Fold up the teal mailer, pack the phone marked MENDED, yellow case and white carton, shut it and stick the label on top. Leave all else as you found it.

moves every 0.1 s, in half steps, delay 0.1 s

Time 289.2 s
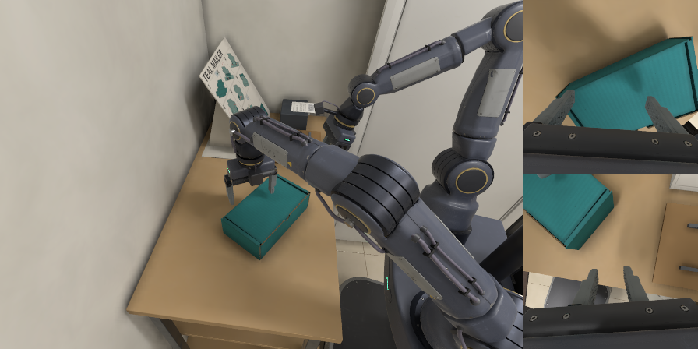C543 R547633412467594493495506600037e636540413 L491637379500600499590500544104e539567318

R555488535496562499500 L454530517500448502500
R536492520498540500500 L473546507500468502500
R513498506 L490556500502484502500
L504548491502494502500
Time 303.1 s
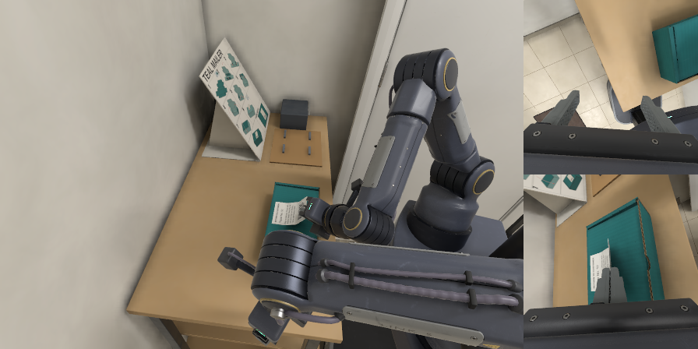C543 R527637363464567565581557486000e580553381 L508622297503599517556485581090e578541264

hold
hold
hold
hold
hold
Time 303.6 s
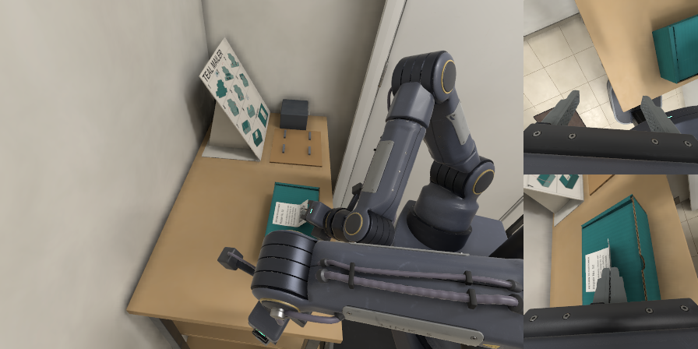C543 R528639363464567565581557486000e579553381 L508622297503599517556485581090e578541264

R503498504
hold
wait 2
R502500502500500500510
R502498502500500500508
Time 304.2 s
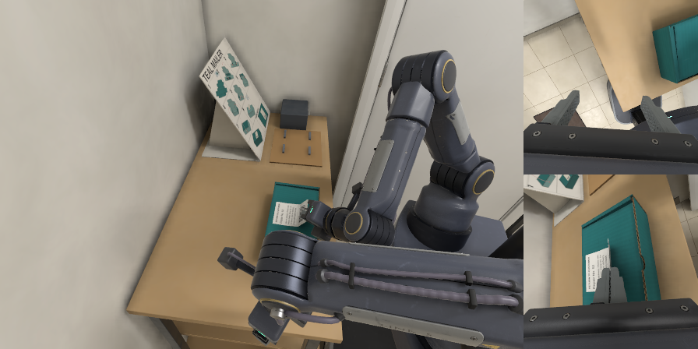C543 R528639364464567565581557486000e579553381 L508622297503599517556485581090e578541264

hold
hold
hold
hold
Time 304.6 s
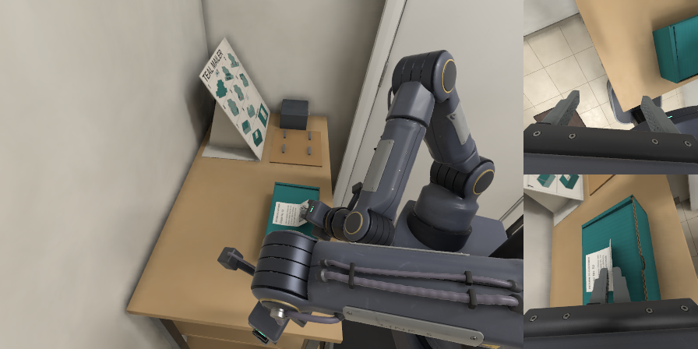C543 R528639364464567565581557486006e579553381 L508622297503599517556485581090e578541264

R502498502500500500508
hold
hold
hold
R504498501500500500506
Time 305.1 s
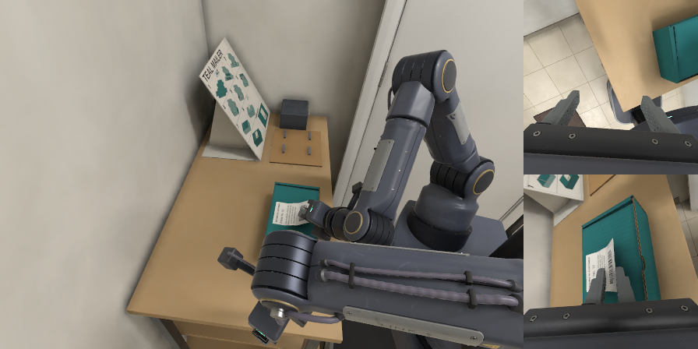C543 R528639364464567565581557486014e579553381 L508622297503599517556485581090e578541264

R508498501
R518498499
R530498495
R533486494497500492508
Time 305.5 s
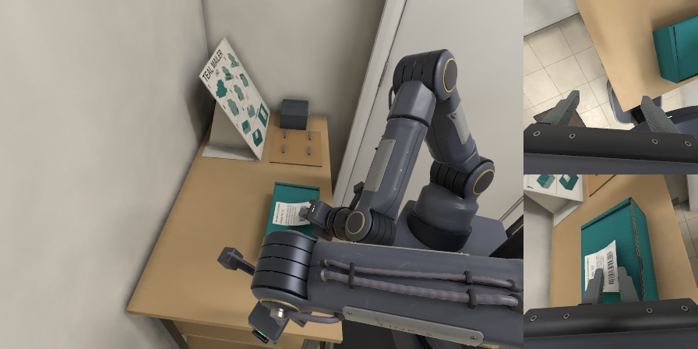C543 R531639363464567565581557486020e581552381 L508622297503599517556485581090e578541264

R534468496494498479500
R522466500490490469500
R507476503485474464500
R495490505479460463503
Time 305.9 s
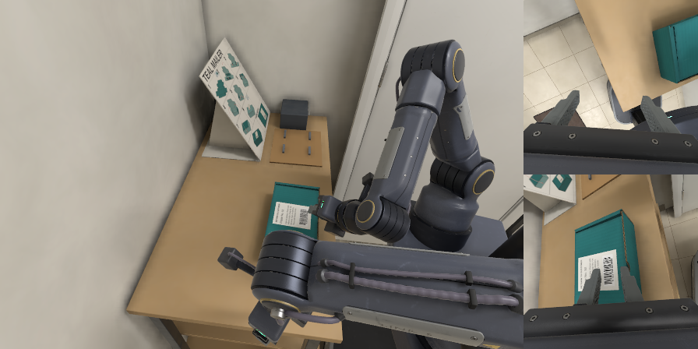C543 R536634362472576559590542489028e585549389 L508622297503599517556485581090e578541264

R489500508476452468500
R487504508474448468500
R489504508472446469500
R489504506472446469500
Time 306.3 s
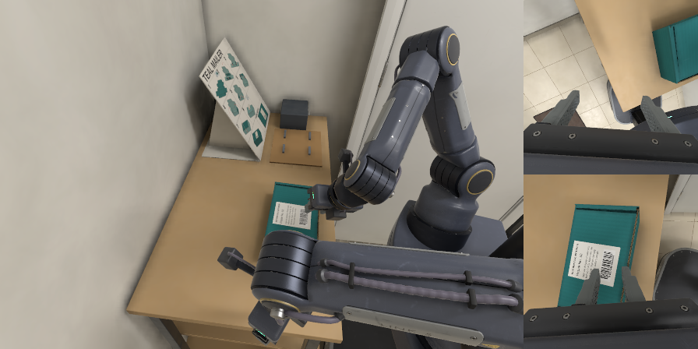C543 R533634364477591534597518518031e589550405 L508622297503599517556485581090e578541264

R489504508474446468500
R491504508474446468504
R492502510473446466500
R495500507479458473500
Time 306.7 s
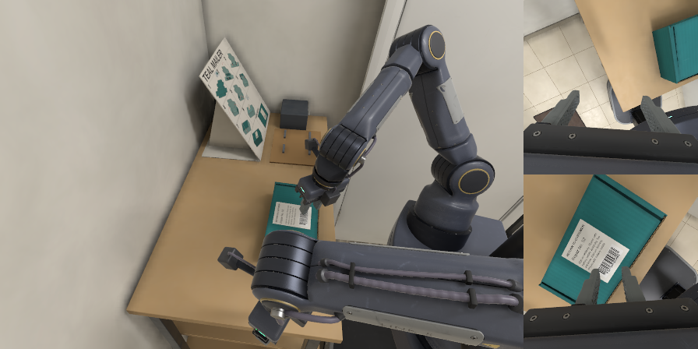C543 R531634365489599511587504549031e588554414 L508622297503599517556485581090e578541264

R499500504488478488500
L504498499
hold
hold
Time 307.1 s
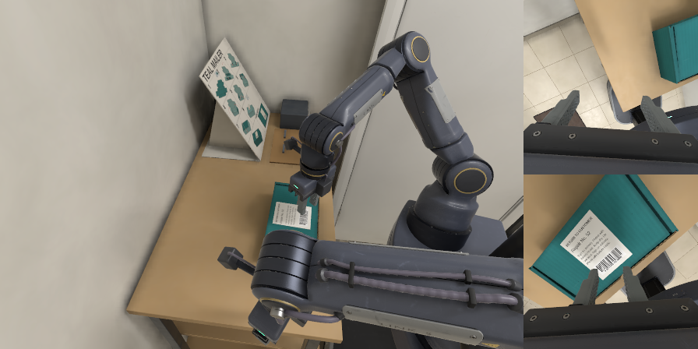C543 R530635366500600499576501565035e586558419 L509622297502599517556485581090e579541264

hold
hold
R502510500502472500500
R502520500502444500500
R500526502502432500500
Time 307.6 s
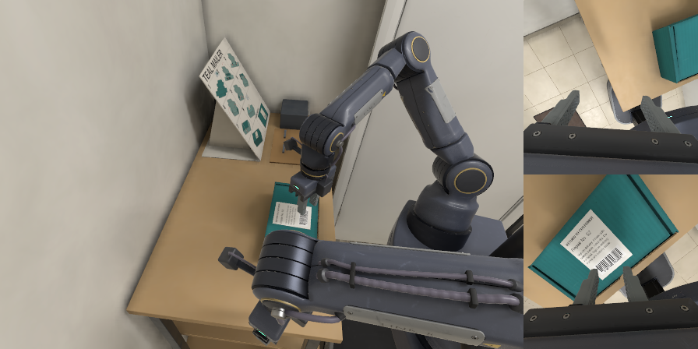C543 R530635366500600500571500570035e585559419 L509622297503599517556485581090e579541264

R500526502502436500500
R500526502500442500500
R500524502500452500500
R502524502500472500500
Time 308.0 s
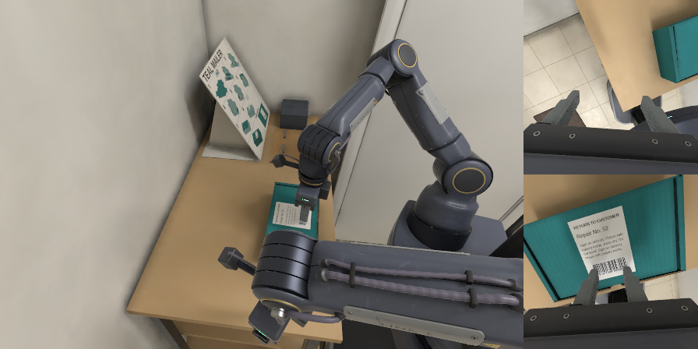C543 R530641366500600500531500595035e581564422 L509622297503599517556485581090e579541264

R502522500
R502512500
R502506500500500500500
R502498500
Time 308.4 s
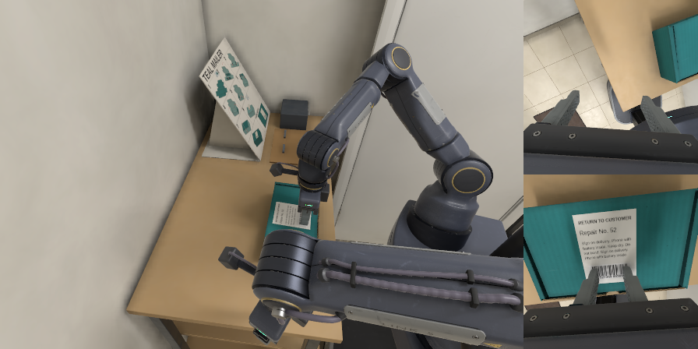C543 R530645366500600500518500598035e579566423 L509622297502599517556485581090e579541264

R500488500
R486484503
R470488505
R465498508
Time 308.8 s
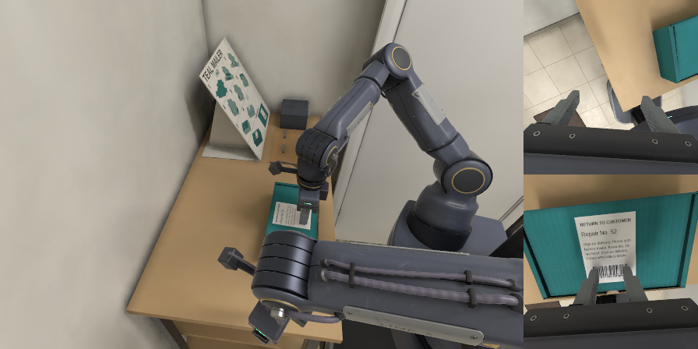C543 R527643367500600500518500598035e578567423 L509622297502599517556485581090e579541264

R467504508
R483512505
R496514501
R502510500
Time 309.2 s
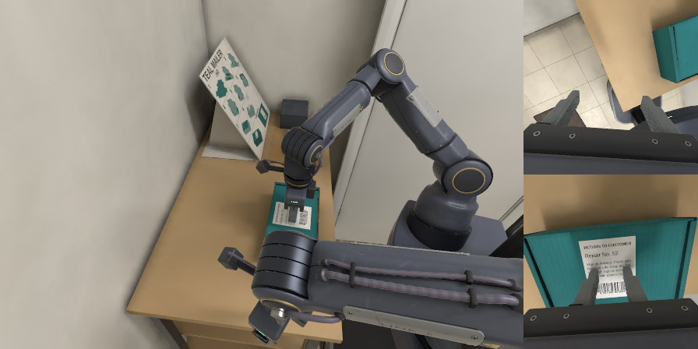C543 R521644368500600500518500598035e575569422 L508622297503599517556485581090e579541264

hold
R502498502
R500490502
R486486503
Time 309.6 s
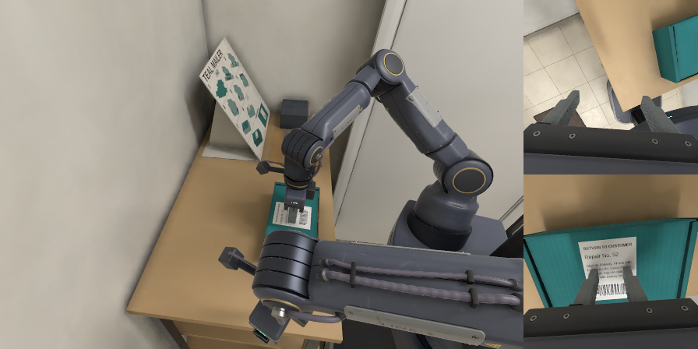C543 R521644368500600500518500598035e576569422 L509622297503599517556485581090e579541264

R470488505
R465496506
R469504508
R482512503
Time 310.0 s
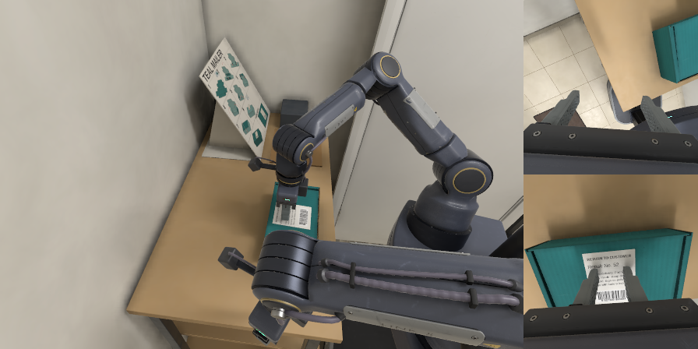C543 R515643369500600500518500598035e572572420 L508622297503599517556485581090e579541264

R496514501
R502510500
R502508502
hold
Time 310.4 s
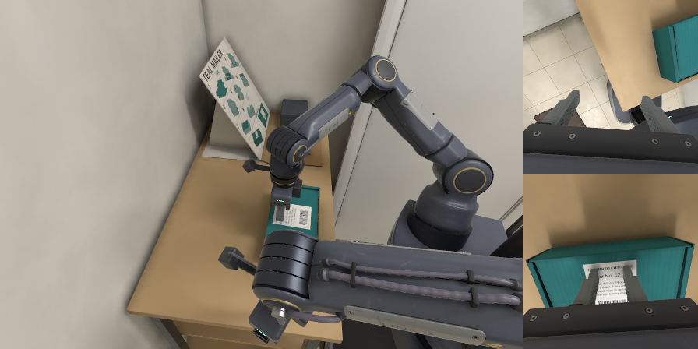C543 R513644369499600500518500598035e572573420 L509622297502599517556485581090e579541264

hold
R511478504500500500504
R520448511500500500514
R535432524498506500500
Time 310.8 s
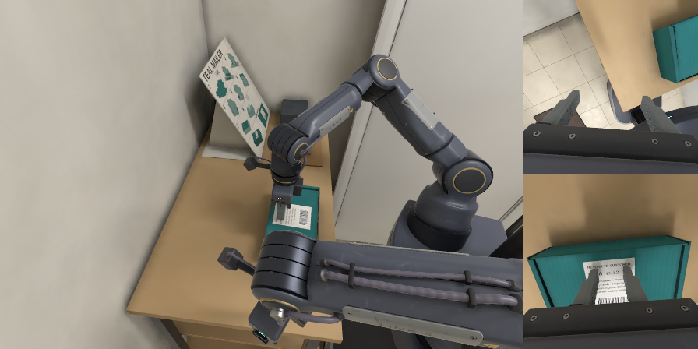C543 R515639370499600500518500598039e574570421 L508622297503599517556485581090e579541264

R550436542494514499524
R560442560490520500500
R566448571488522500514
R569450575488524500500
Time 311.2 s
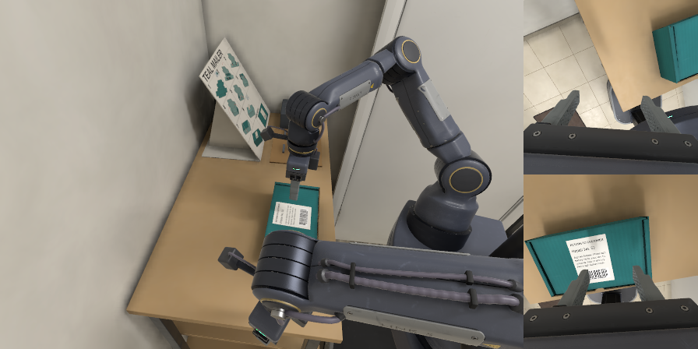C543 R527627382499600494531506595076e592562430 L509622297503599517556485581090e579541264

R571448575487526498513
R570448573487526498500 L502498500
R565454567487522498500
R540472541492514499500
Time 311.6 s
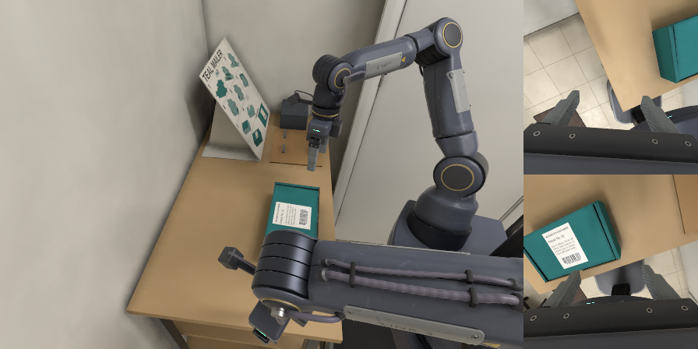C543 R541616398497599485548515586089e616553435 L509622297503599517556485581090e579541264

hold
hold
hold
hold
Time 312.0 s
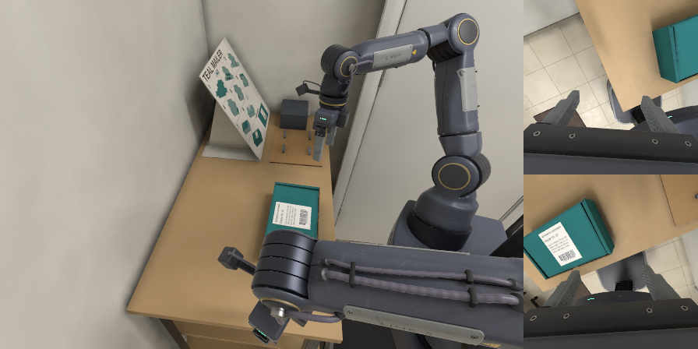C543 R543615399497599483550516585089e619553434 L508622297503599517556485581090e578541264

hold
R502498500
hold
hold
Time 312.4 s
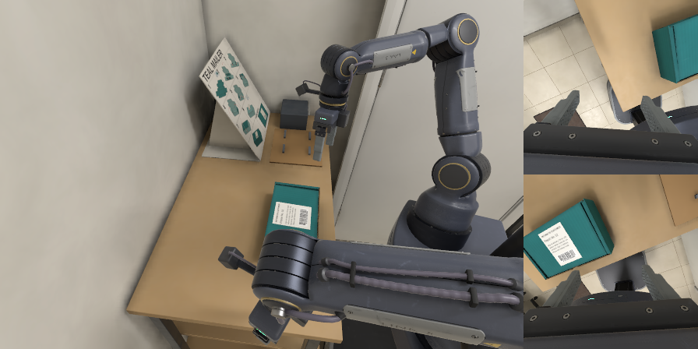C543 R543615399497599483550516585089e619553434 L509622297503599517556485581090e579541264

hold
hold
hold
hold
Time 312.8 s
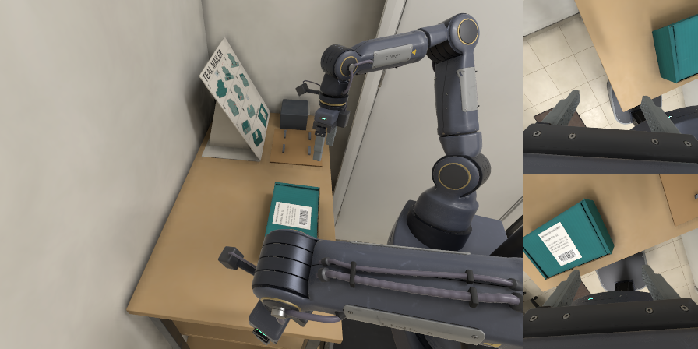C543 R543615399497599483550516585089e619553434 L509622297503599517556485581090e579541264

done
